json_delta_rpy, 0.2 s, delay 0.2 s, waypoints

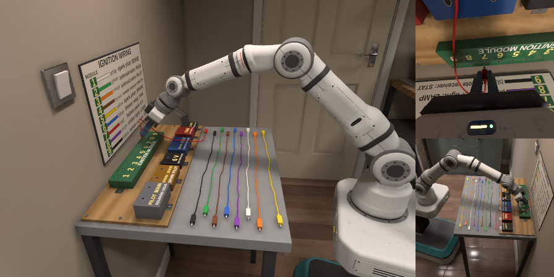R 850 67 934, 63 17 -76, -27 96 0, 11. Base. Camera 279 785 1350, 36 -81 -46, -92 -39 -4

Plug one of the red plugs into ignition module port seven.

{"arm": {"position": {"x": 1.9, "y": 1.2, "z": -1.3}, "grip": 0.00}}
